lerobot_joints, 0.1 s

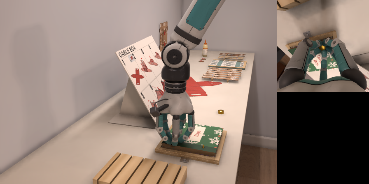R joints -3 68 82 0 30 80, 639 32 843, 0 0 -100, 24 -97 0, 16, tips 0 -17 146, 13 -9 146, 12 9 146, -5 15 145, -17 0 146. Torso joints 866. Camera 519 776 1244, 28 -90 -32, -96 -29 -2
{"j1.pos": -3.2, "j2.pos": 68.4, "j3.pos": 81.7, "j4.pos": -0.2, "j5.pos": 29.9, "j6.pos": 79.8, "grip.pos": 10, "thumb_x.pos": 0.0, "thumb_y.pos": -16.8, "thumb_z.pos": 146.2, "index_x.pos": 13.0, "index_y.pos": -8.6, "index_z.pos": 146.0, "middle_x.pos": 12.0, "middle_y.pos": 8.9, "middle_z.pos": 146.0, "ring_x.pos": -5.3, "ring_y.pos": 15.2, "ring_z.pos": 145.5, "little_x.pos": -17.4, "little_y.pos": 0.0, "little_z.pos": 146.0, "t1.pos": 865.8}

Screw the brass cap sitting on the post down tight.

{"j1.pos": -3.0, "j2.pos": 68.5, "j3.pos": 81.7, "j4.pos": 0.2, "j5.pos": 29.8, "j6.pos": 106.2, "grip.pos": 0, "thumb_x.pos": 0.0, "thumb_y.pos": -6.7, "thumb_z.pos": 140.6, "index_x.pos": 1.5, "index_y.pos": 3.1, "index_z.pos": 138.0, "middle_x.pos": -2.6, "middle_y.pos": 1.9, "middle_z.pos": 138.0, "ring_x.pos": -4.4, "ring_y.pos": -0.4, "ring_z.pos": 138.5, "little_x.pos": 0.5, "little_y.pos": -5.9, "little_z.pos": 138.0, "t1.pos": 865.7}
